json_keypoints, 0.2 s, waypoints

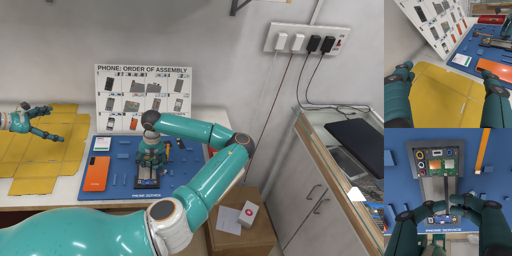R 440 -225 38, 0 -1 -100, -7 -100 1, 3, tips 0 -11 130, 12 10 131, -12 10 131. L 580 127 155, 43 -75 -50, -90 -40 -18, 126, tips 0 75 145, 12 -74 147, -12 -74 147. Base. Camera -247 -166 849, 73 -21 -65, -19 -98 11
{"right": {"points": [439.9, -224.2, 158.4, 441.2, -213.3, 38.3, 439.6, -236.6, 38.5], "thumb": [0.0, -10.5, 129.8], "index": [11.5, 10.0, 131.0], "middle": [-11.5, 10.0, 131.1]}, "left": {"points": [528.2, 216.8, 214.7, 514.6, 97.8, 141.2, 645.9, 155.9, 168.2], "thumb": [0.0, 75.4, 145.2], "index": [11.5, -74.0, 146.6], "middle": [-11.5, -74.0, 146.6]}, "base": [0.0, 0.0, 0.000]}

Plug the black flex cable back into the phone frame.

{"right": {"points": [439.9, -224.1, 161.0, 440.5, -215.2, 40.9, 439.2, -235.4, 41.1], "thumb": [0.0, -6.5, 129.8], "index": [11.5, 4.0, 131.0], "middle": [-11.5, 4.0, 131.1]}, "left": {"points": [527.8, 217.1, 214.4, 514.5, 97.9, 141.3, 645.7, 156.1, 168.4], "thumb": [0.0, 75.5, 145.4]}, "base": [0.3, 0.2, 0.000]}
